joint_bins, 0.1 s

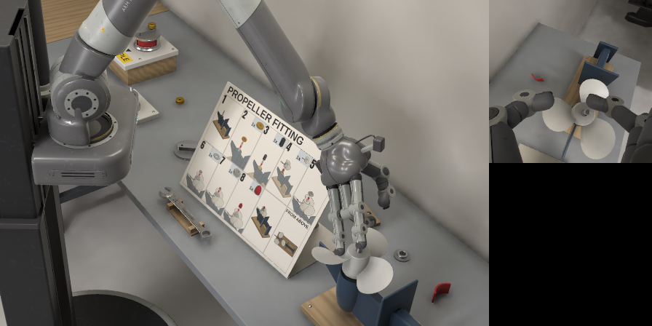R joints -11 26 -33 116 38 0 72, 674 -249 285, 57 -40 -72, -56 -83 0, 43, tips 0 -35 157, 30 125 157, 0 32 160, -30 120 161. Torso joints 823. Base. Camera 318 -1370 1308, 6 78 -62, 100 -3 5

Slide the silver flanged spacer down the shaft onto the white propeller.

115 137 114 117 125 146 130 64 128 131 127 128 126 130 128 124 127 128 127 129 128 128 128 128
